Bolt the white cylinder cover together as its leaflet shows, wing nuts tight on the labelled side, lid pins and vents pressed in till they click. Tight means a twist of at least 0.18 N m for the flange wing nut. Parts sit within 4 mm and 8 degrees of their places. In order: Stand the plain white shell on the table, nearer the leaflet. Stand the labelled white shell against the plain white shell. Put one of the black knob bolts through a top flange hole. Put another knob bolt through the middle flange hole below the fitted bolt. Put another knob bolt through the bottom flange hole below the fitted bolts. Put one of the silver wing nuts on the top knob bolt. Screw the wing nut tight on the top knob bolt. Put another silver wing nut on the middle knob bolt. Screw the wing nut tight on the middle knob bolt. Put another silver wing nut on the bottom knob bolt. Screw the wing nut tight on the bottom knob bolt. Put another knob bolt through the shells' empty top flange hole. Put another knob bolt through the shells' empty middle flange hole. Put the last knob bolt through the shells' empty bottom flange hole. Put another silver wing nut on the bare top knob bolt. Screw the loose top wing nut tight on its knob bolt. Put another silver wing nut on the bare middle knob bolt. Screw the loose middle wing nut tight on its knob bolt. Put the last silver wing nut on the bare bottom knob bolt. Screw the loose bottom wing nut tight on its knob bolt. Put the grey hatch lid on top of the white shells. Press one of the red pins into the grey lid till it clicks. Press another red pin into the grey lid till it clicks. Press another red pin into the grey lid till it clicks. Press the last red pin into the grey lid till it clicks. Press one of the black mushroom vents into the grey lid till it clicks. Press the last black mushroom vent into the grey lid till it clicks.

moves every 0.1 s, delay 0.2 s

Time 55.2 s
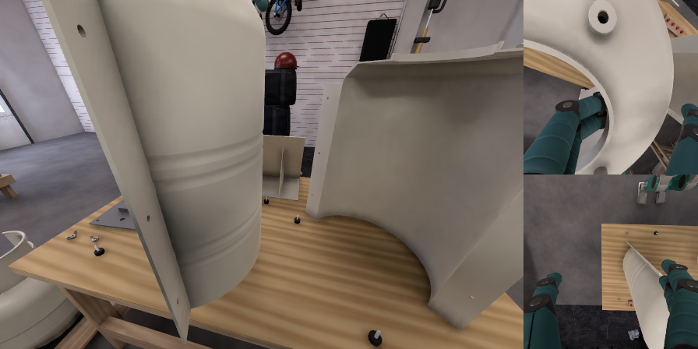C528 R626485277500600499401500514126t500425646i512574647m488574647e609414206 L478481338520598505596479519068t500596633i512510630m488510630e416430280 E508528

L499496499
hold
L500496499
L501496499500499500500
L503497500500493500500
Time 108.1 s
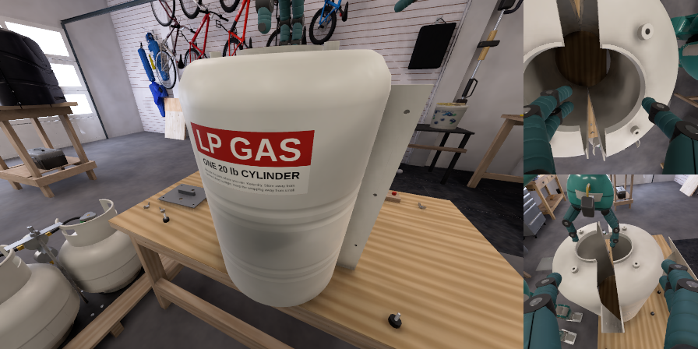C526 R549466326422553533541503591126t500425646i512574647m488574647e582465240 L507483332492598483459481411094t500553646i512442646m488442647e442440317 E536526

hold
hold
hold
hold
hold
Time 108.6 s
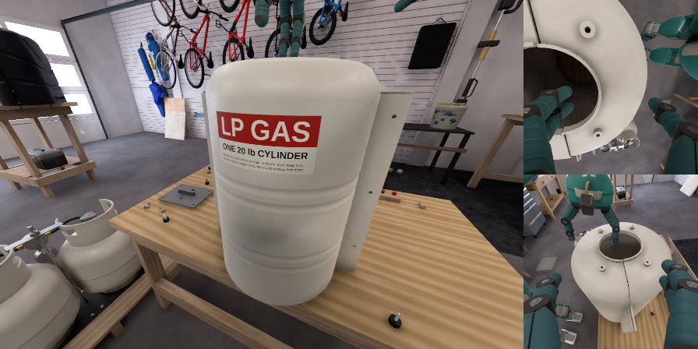C526 R549466326422553533541503591126t500425646i512574647m488574647e582465240 L507483332492598483459481411100t500559646i512442646m488442647e442440317 E536526

hold
hold
hold
hold
hold
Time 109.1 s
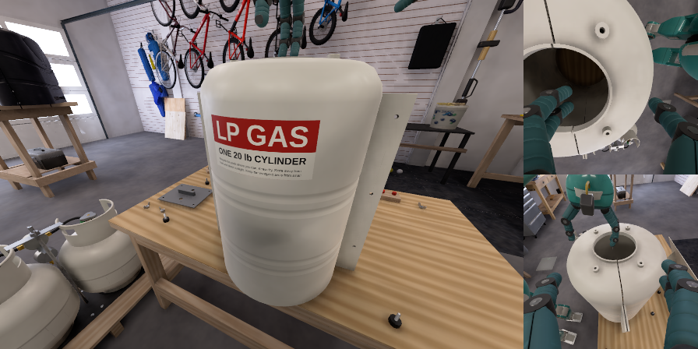C526 R549466326422553533541503591126t500425646i512574647m488574647e582465240 L507483332492598483459481411100t500559646i512442646m488442647e442440317 E536526

hold
hold
R498494498501500501500t500508500i500492500m500492500
R495486496502499502500t500512500i500488500m500488500
R492474493503497504500t500511500i500489500m500489500 L501500500
R488463489505496505500t500508499i500490499m500490499
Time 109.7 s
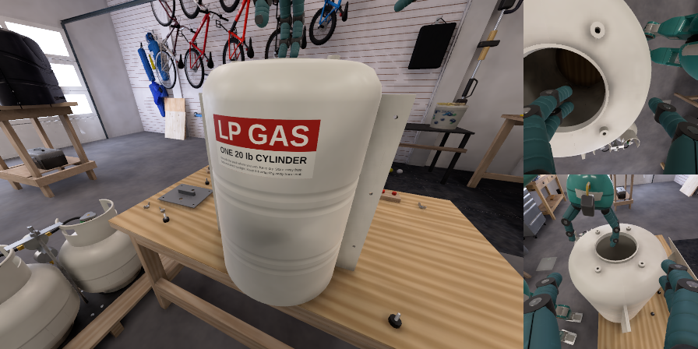C526 R549465326422553533541503591126t500427646i512571647m488571647e582465239 L507483332492598483459481411100t500559646i512442646m488442647e442440317 E536526

R484454485506495506500t500507500i500489500m500489500
R483450481507494507500t500506500i500489500m500489500
R482448478507493507500t500506500i500488500m500488500
R483449475507492506500t500507500i500489500m500489500
R483449472507492506500t500508500i500489500m500489500
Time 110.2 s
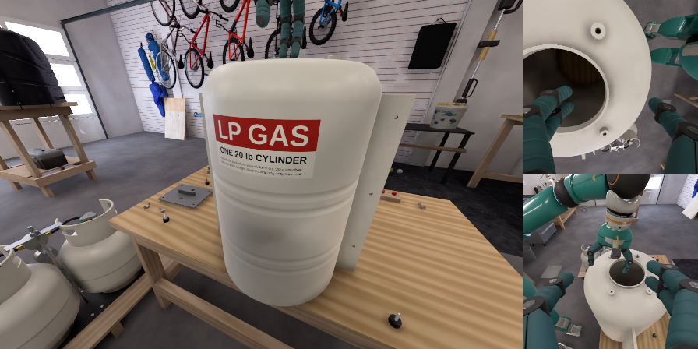C526 R542444319415542531533497594093t500442646i512552647m488552647e583460238 L507483332492598483459481411100t500559646i512442646m488442647e442440317 E536526

R483452470506492506500t500508500i500488500m500488500
R484454468506492506500t500509500i500488500m500488500
R485455465506491505500t500509500i500488500m500488500
R486457462506491505500t500509500i500495500m500495500
R486458459506491504500t500511500i500494500m500494500
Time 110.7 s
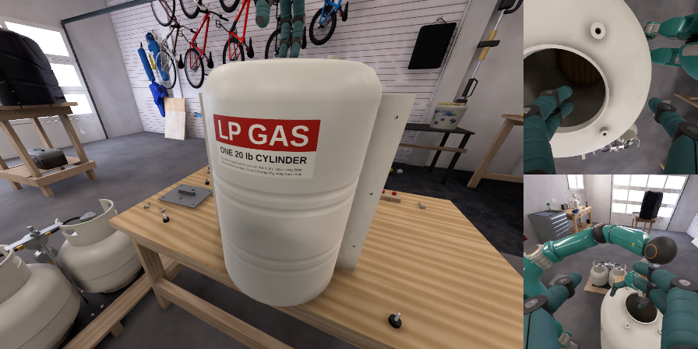C526 R532416303407529522520488597064t500454646i512535647m488535647e583452237 L507483332492598483459481411100t500559646i512442646m488442647e442440317 E536526

R487461457506491504500t500512500
R488463455506490503500t500505500i500498500m500498500
R489466454506490503500t500508498i500492498m500492498
R489468452506489502500t500504500i500499500m500499500
R490471450506489501500t500509498i500494499m500494499
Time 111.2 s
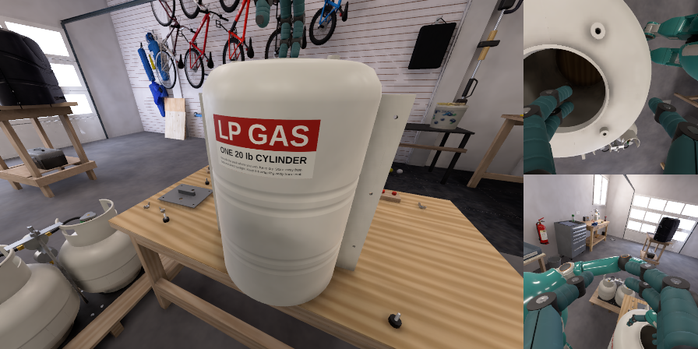C526 R525394279402520509504478597040t500469646i512526647m488526647e583445235 L507483332492598483459481411100t500559646i512442646m488442647e442440317 E536526

R491473448506489501500t500516495i500489497m500489497
R492476445506489500500t500500501i500502500m500502500
R493479445506489499500t500494502
R495483443506489499500
R496486443506489499500
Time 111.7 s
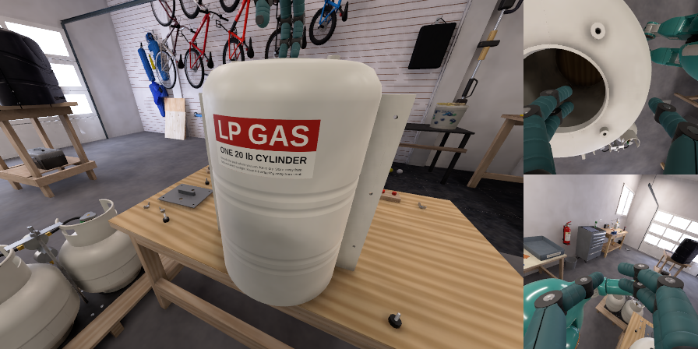C526 R520378251402518491485467593018t500482643i512517645m488517645e583438232 L507483332492598483459481411100t500559646i512442646m488442647e442440317 E536526

R497489442506489498500
R497492441506489496500
R499496440506489495500
R500500441506489495500
R502504441507489495500
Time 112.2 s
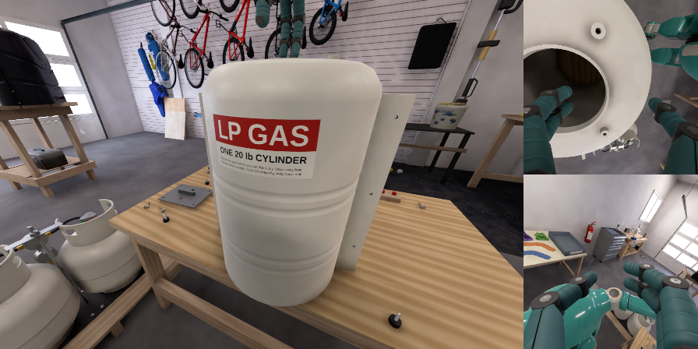C526 R518371218407525474466457584034t500474645i512525646m488525646e582430228 L507483332492598483459481411100t500559646i512442646m488442647e442440317 E536526

R503507442507489494500
R505511442507489493500
R506514443507490492500
R508518443507490491500
R509521446508491490500
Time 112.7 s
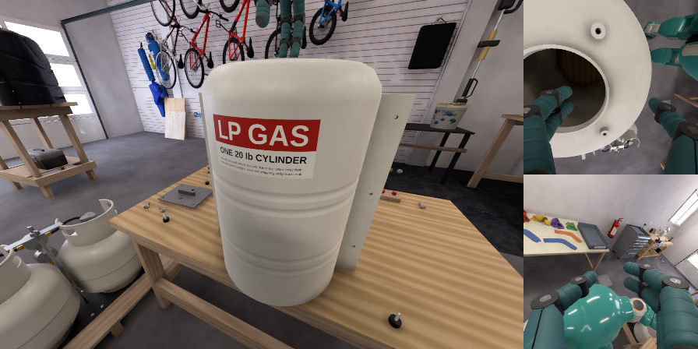C526 R520374185417539461446452569034t500474645i512525646m488525646e581424223 L507483332492598483459481411100t500559646i512442646m488442647e442440317 E536526

R511525449508491490500
R513529450509491489500
R515532453509493488500
R516535455509493488500
R518539458510494487500 L500500500
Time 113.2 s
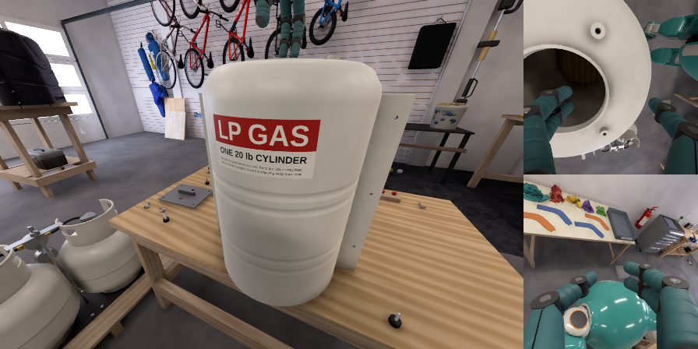C526 R526388156433560456427455551034t500474645i512525646m488525646e581417216 L507483332492598483459481411100t500559646i512442646m488442647e442440317 E536526

R519541463511495486500
R521543467512495486500
R523545471512496486500
R524547476512498485500e503493484
R526549481514499484500e503492481
